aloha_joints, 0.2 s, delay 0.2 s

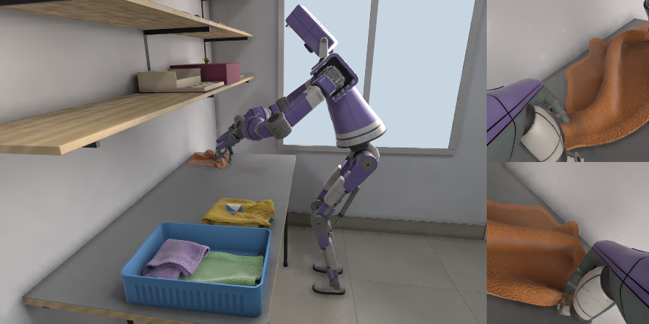R joints 73 16 -60 53 36 -39 21, 661 -81 15, 7 2 -100, 95 30 8, 0, tips 16 37 123, 16 56 124, 7 45 63, -10 43 55. L joints 71 31 -70 84 18 -61 66, 593 129 37, 7 0 -100, -99 -9 -7, 28, tips 15 -17 124, 15 -77 126, 6 -44 74, -10 -40 66. Torso joints 455. Base. Camera 125 1682 569, 21 -92 -32, -98 -21 -3
[1.234, 0.548, -1.220, 1.474, 0.315, -1.067, 1.157, 0.29, 0.015, -0.017, 0.124, 0.015, -0.077, 0.126, 0.006, -0.044, 0.074, -0.010, -0.040, 0.066, 1.276, 0.283, -1.053, 0.933, 0.634, -0.686, 0.366, 0.00, 0.016, 0.037, 0.123, 0.016, 0.056, 0.124, 0.007, 0.045, 0.063, -0.010, 0.043, 0.055, 0.455, 0.000, 0.000, 0.000]

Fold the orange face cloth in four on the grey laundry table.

[1.261, 0.543, -1.220, 1.380, 0.384, -0.962, 1.050, 0.30, 0.015, -0.017, 0.124, 0.015, -0.076, 0.126, 0.006, -0.043, 0.074, -0.010, -0.040, 0.066, 1.276, 0.280, -1.053, 0.925, 0.636, -0.683, 0.363, 0.00, 0.016, 0.045, 0.120, 0.017, 0.048, 0.121, 0.007, 0.045, 0.063, -0.010, 0.043, 0.056, 0.455, 0.000, 0.000, 0.000]
